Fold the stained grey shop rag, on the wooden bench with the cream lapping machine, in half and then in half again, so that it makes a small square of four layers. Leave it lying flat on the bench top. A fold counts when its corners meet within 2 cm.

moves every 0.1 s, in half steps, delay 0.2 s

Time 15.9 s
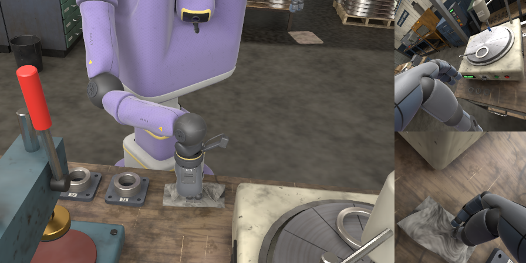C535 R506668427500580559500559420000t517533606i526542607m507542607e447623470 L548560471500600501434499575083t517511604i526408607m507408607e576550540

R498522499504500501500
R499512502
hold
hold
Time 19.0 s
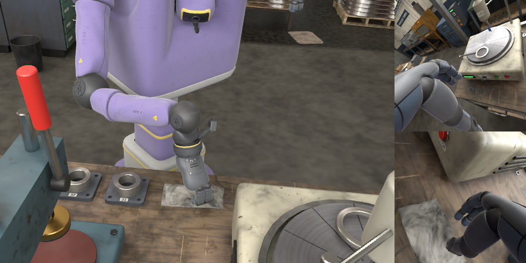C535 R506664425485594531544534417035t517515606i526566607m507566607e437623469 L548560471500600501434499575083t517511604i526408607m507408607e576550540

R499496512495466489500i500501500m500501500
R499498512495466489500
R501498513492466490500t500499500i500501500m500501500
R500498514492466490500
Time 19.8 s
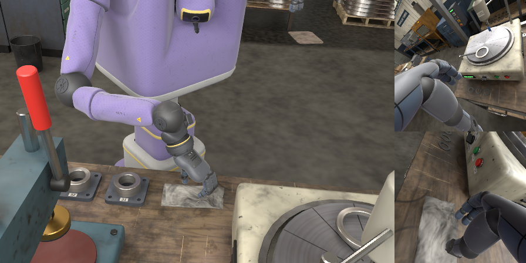C535 R506665429488598513584517449040t516512606i526568607m507568607e426623469 L548560471500600501434499575083t517511604i526408607m507408607e576550540

R499504512495466489500t500499500i500501500m500501500
R499504512494466488500
R501504513492466490500t500499500i500501500m500501500
R501504513494464491500
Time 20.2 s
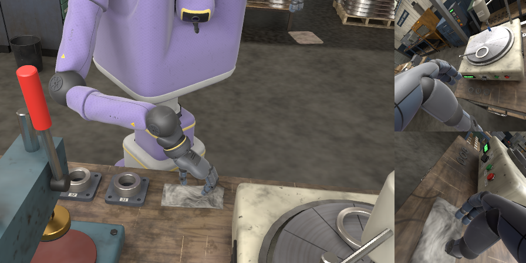C535 R506666431493600506596509472042t516511606i526569607m507569607e423621469 L548560471500600501434499575083t517511604i526408607m507408607e576550540

R499504512494466491500
R500502507496480495500
R499500504
hold
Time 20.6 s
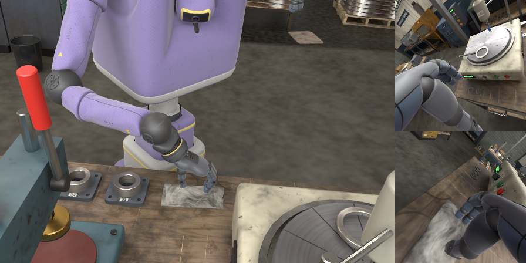C535 R507667433499600500600501498044t516511606i526570607m507570607e421620468 L548560471500600501434499575083t517511604i526408607m507408607e576550540

hold
hold
hold
R502496504
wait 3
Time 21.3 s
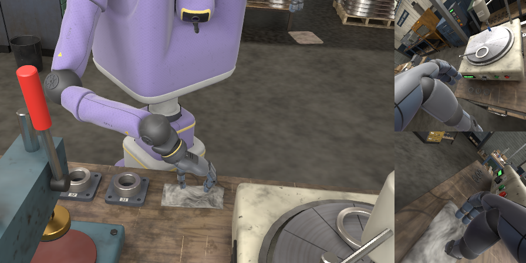C535 R507668433500600500600500500044t516511606i526570607m507570607e421620468 L548560471500600501434499575083t517511604i526408607m507408607e576550540

R498516503
R495532504498504499500
R497532505
R499522502
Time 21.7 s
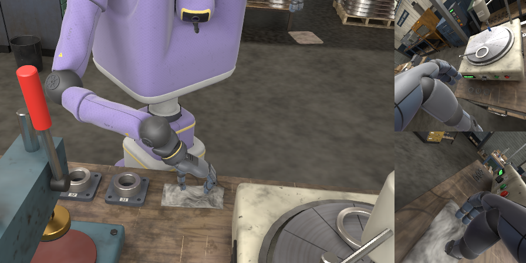C535 R507670433500600500600500500044t516511606i526570607m507570607e421621468 L548560471500600501434499575083t517511604i526408607m507408607e576550540

R499514502
R501508503t501497500i500503500m500503500
Rt500497500m500504500
R498508503t500496500
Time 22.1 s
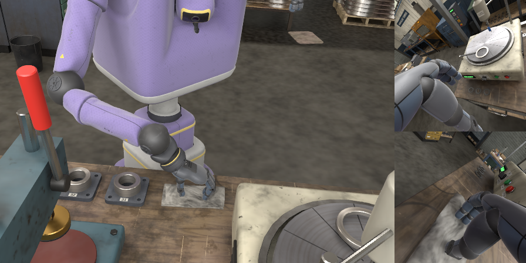C535 R506675433501600499600499498044t516510606i526570607m507570607e421622470 L548560471500600501434500575083t517511604i526408607m507408607e576550540

Ri500502500m500504500
Rt500496500i500502500
hold
R497506505502502501500t500493500i500504500m500506500
R497506508502516501500t500492500i500505500m500507500
R498506511502530501500i500505500
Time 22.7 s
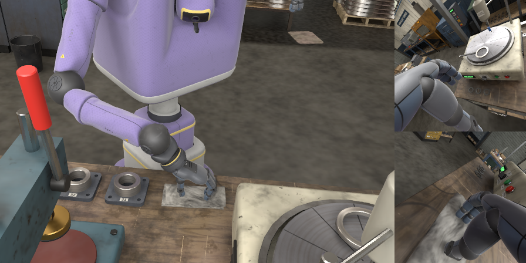C535 R507675433501600499600499498047t517509605i526572607m507572607e422622470 L548560471500600501434499575083t517511604i526408607m507408607e576550540

R496506512500538500500t501492500i500504500m500506500
R496506512500540500500
R496506512502540501500
R498506513502540501500t502498500i500499500m500502500
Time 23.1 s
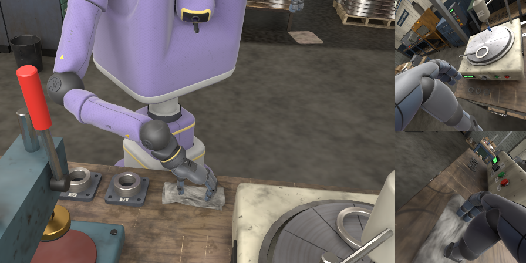C535 R507675434500600499598499480055t515505606i526576606m507576606e420624473 L548560471500600501434499575083t517511604i526408607m507408607e576550540

R498506513500540500500t502508500i500494500m500497500
R498506513500540500500t502517499i500488499m500494500
R496506512500540500500t502523498i500484498m500491499
R496506512502540501500t502518498
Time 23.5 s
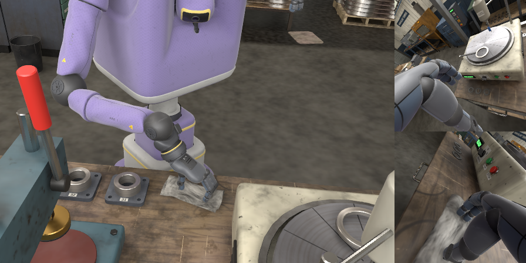C535 R507675436500600500588500452058t515503606i526577606m507577606e420629480 L548560471500600501434499575083t517511604i526408607m507408607e576550540

R499506512502540501500t502510499m500495500
R499504512500542500500t501502500i500494500m500497501
R498504513500542500500t501498501m500498501
R498504513500540500500m500499501
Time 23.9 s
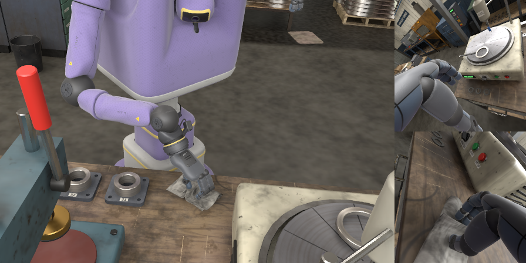C535 R507675438500600500570500429027t516523604i526565605m507566605e424634489 L548560471500600501434499575083t517511604i526408607m507408607e576550540

R496504512502540501500t500497501m500499501
R496504512502540501500
R498506513502540501500t500497501i500499501e524504514
R498506513502540501500e515498493
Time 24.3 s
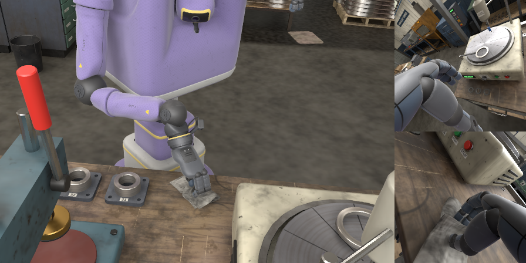C535 R507675439501600500546499411024t517523605i526562606m507562606e430638498 L548560471500600501434499575083t517511604i526408607m507408607e576550540

R498506511502540501500m500500501e513496485
R498506511502540501500i500499500m500499500e515496486
R498506513502540501500e521498490
R498504513502538501500e521498490
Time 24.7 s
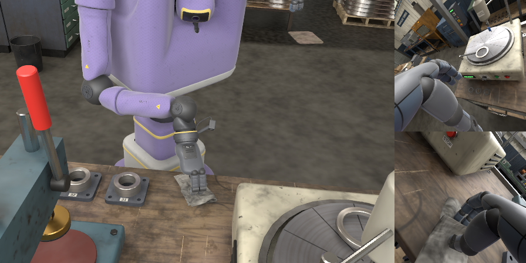C535 R507675441501600500519500402025t516521605i526562606m507562606e434638498 L548560471500600501434500575083t517511604i526408607m507408607e576550540

R498494511502524501500e514496490
R498482506499510502500
R499470512486502500500
R500468522474500502500t500494500i500505500m500505500
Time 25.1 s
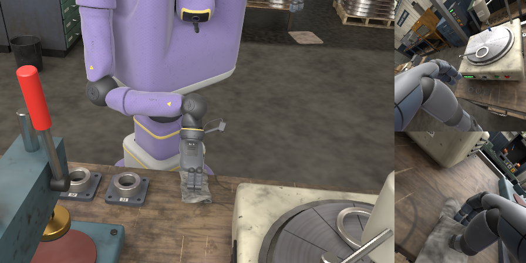C535 R507675443500600500494500400025t516521605i526561606m507561606e438638496 L548560471500600501434499575083t517511604i526408607m507408607e576550540

R500478532469500503500t500485500i500514500m500514500
R503488538467500502500
R503494546467500502500
R501496547469500503500i500504500m500504500
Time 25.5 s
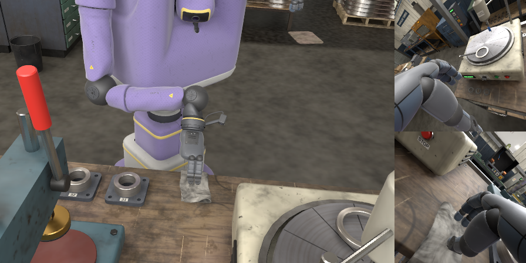C535 R507669446499599484494484401035t517515606i526566606m507566606e436638499 L548560471500600501434500575083t517511604i526408607m507408607e576549540

R500498549469500503500
R501500544467502502500
R502512536467502502500
R502528526469500503500
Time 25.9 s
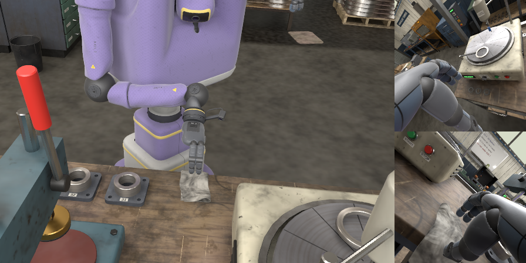C535 R507669455497592461494461408054t517506605i526575606m507575606e434640506 L548560471500600501434499575083t517511604i526408607m507408607e576549540

R500544507472498502500
R500548490477500501500
R497530476487500501500e514498480
R496508471
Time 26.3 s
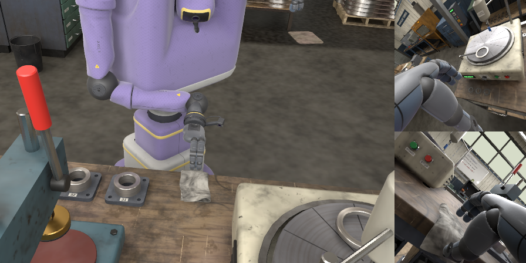C535 R508674460496580440495440420054t517505605i526575606m507575606e435640509 L548560471500600501434499575083t517511604i526408607m507408607e576549540

R498498479
R499498494
hold
hold
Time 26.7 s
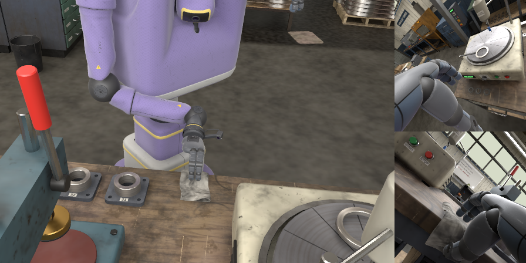C535 R507679454496576436495436424055t517505605i526575606m507575606e437640506 L548560471500600501434499575083t517511604i526408607m507408607e576550540

hold
hold
hold
R498498499
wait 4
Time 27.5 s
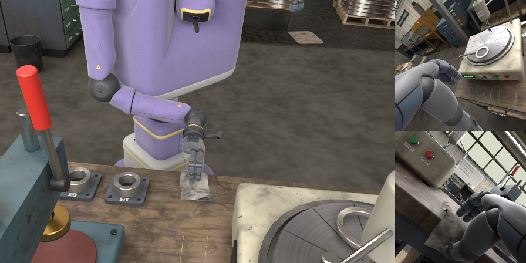C535 R507679454496577436495436424055t517505605i526575606m507575606e437640506 L548560471500600501434499575083t517511604i526408607m507408607e576550540

R499496502513500499500
R499496502526500498500
R499502504521500498500
R499508504
R499508504503500499500
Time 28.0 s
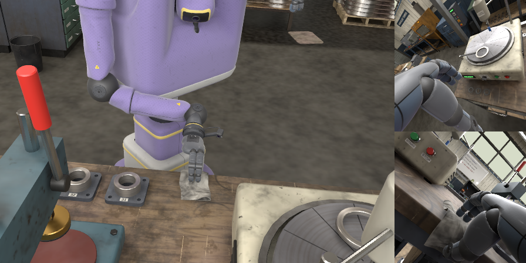C535 R507679454496582443495443418055t517505605i526575606m507575606e436640506 L548560471500600501434499575083t517511604i526408607m507408607e576550540

R499504502t500497500i500503500m500503500
R500504500
R499506497500502500500t500495500i500504500m500505500
R499504494i500503500m500505500
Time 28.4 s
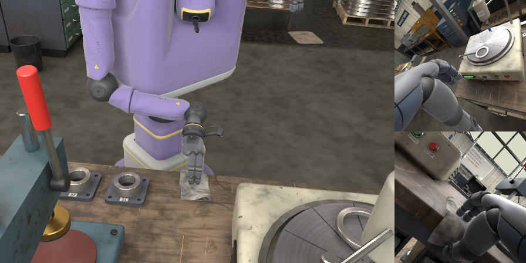C535 R507680455496585447494447415056t517505605i526577606m507577606e436640506 L548560471500600501434500575083t517511604i526408607m507408607e576550540

R499504494500504500500t500495500i500505500m500506500
R499504494t500496500m500505500
R501504496t500495500i500504500m500507500
R499504494502502501500t500496500
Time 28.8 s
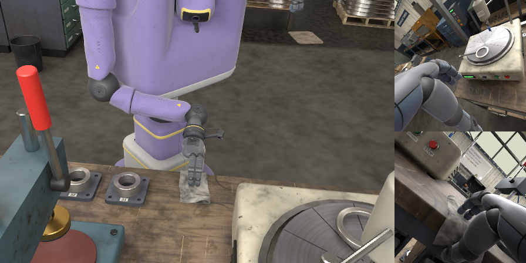C535 R507681453495584447493446416068t516499605i526583606m507583606e437640506 L548560471500600501434499575083t517511604i526408607m507408607e576550540

R499502494503504499500t500495500i500503501m500507501
R501502496501504498500
R501504496t500495499i500503501m500507501
R501502496500502500500m500505500
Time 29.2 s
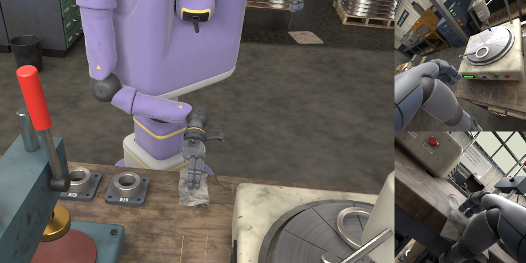C535 R507682452494585447491447416080t516494605i526589606m507589606e438640506 L548560471500600501434499575083t517511604i526408607m507408607e576550540

R501502496i500499500m500504500
R499502497500502500500m500502500
Rm500501500
Ri500496500m500499500
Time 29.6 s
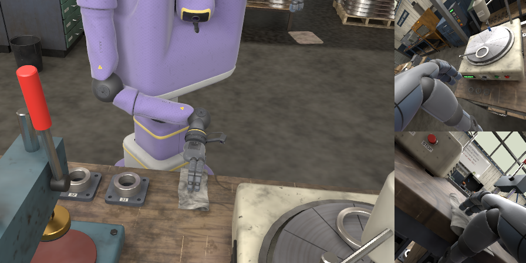C535 R508683451494585447490447416082t516489604i526595606m507595606e439640506 L548560471500600501434499575083t517511604i526408607m507408607e576550540

hold
hold
R498498506m500498501
R500498510i500497501
R501500513m500497501
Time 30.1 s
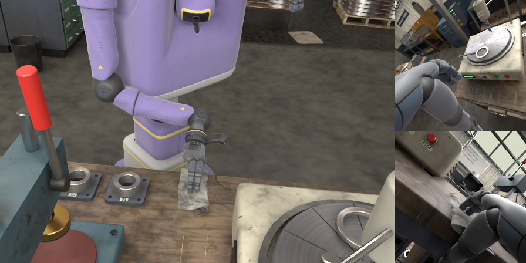C535 R508683451493584447489446416082t516489604i526595606m507595606e440640506 L548560471500600501434499575083t517511604i526408607m507408607e576550540

R500498514m500497501
R499494512500500500500m500496501
R499488509497498501500t500503501i500495500m500493501
R498486506496496499500i500496500m500493501
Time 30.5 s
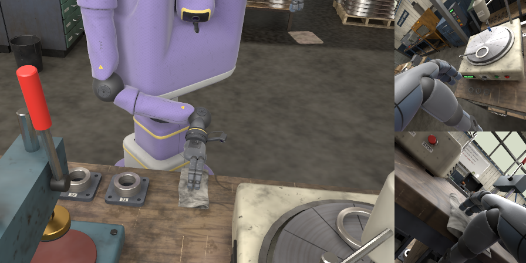C535 R508682453493584447489446416082t516489604i526594606m507594606e440640507 L548560471500600501434499575083t517511604i526408607m507408607e576550540

R497486505496496499500t500505502i500495500m500494500
R497490505494496501500t500507502i500499500m500499500
R497492508492496502500t500512503i500495501m500498501
R497494508490496500500t500503501i500498500m500499500
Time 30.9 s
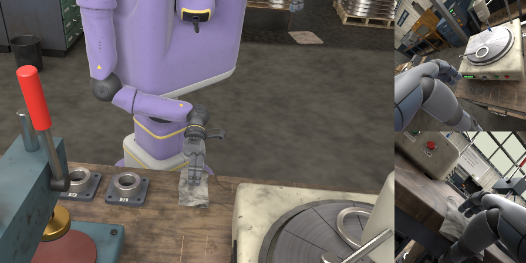C535 R508680454495583444492444418080t516492605i526588607m507588607e438640507 L548560471500600501434499575083t517511604i526408607m507408607e576550540

R495494507490494500500t500510502i500491501m500495501
R495496507490494500500t500498498i500498499m500498499
R497496505490496500500i500497499m500497499
R496496502494496501500t500496498i500497499m500497499
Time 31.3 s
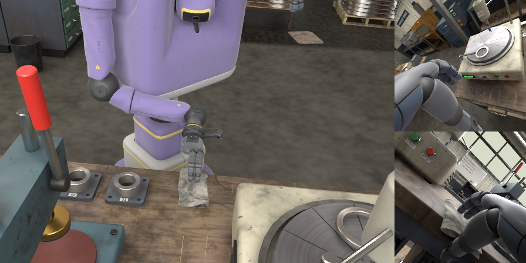C535 R507679455496579438495438422067t516501607i526584607m507584607e436640507 L548560471500600501434499575083t517511604i526408607m507408607e576550540

R497496498499496502500t500501499i500496500m500496500
R495496497500496500500t500504500i500495500m500495500
R497496498500496500500t500505500i500495500m500495500
R499490502t500505500i500495500m500495500
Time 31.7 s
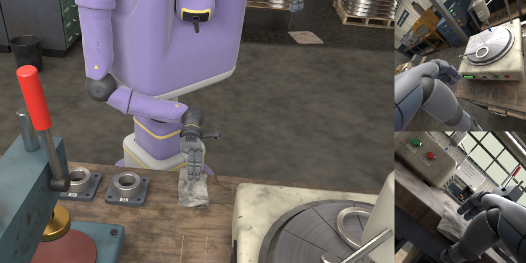C535 R506679455498577436498436424065t517500606i526580607m507580607e435640506 L548560471500600501434499575083t517511604i526408607m507408607e576550540

R501484503t500505500i500495500m500495500
R499482504t500505500i500495500m500495500
R499482504t500504500i500495500m500495500
R498482506t500504500i500495500m500495500
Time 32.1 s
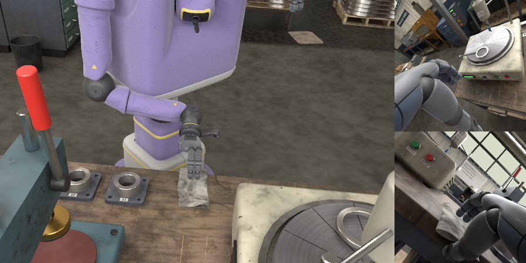C535 R506677455499577436499436423053t517505606i526574607m507574607e433640506 L548560471500600501434499575083t517511604i526408607m507408607e576550540

R498484506t500504500i500495500m500495500
R498484506t500504500i500495500m500495500
R501484506t500509500i500495500m500495500
R501488506t500504500i500495500m500495500
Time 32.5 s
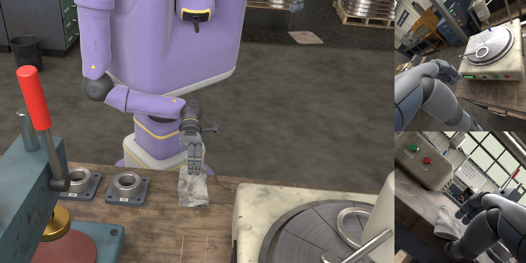C535 R506674455499577436499436423043t517510606i526568607m507568607e432640506 L548560471500600501434499575083t517511604i526408607m507408607e576550540

R500494507t500509500i500495500m500495500
Rt500504500i500495500m500495500
R498500506t500504500i500495500m500495500
R500502507t500504500i500495500m500495500
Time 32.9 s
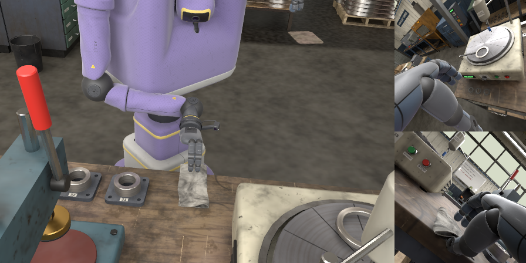C535 R506672456499577436499436423029t517517606i526562607m507562607e432640507 L548560471500600501434499575083t517511604i526408607m507408607e576550540

R500502507t500504500i500495500m500495500
R499502504t500505500i500495500m500495500e502498494
R499502504t500505500i500495500m500495500
R499500504t500505500i500495500m500495500
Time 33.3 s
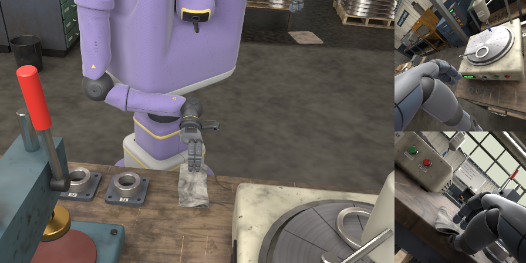C535 R506673457499577436499436423019t517522606i526556607m507556607e432640507 L548560471500600501434499575083t517511604i526408607m507408607e576550540

R500500507t500505500i500495500m500495500
R500502507t500505500i500495500m500495500
R500502507t500505500i500495500m500495500
R499500504t500505500i500495500m500495500
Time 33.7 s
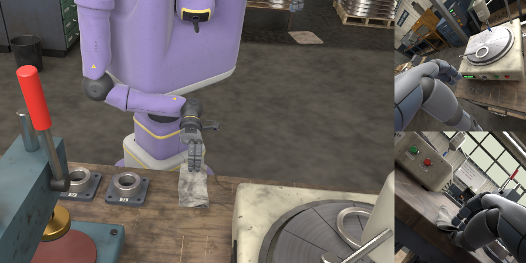C535 R506674458499577436499436423007t517527606i526550607m507550607e432640507 L548560471500600501434499575083t517511604i526408607m507408607e576550540

R498496499503500499500t500505500i500495500m500495500
R499478487516500499500t500506500i500495500m500495500
R499460477527500499500t500507500i500494500m500494500
R499456473533500498500t500508499i500496499m500497499
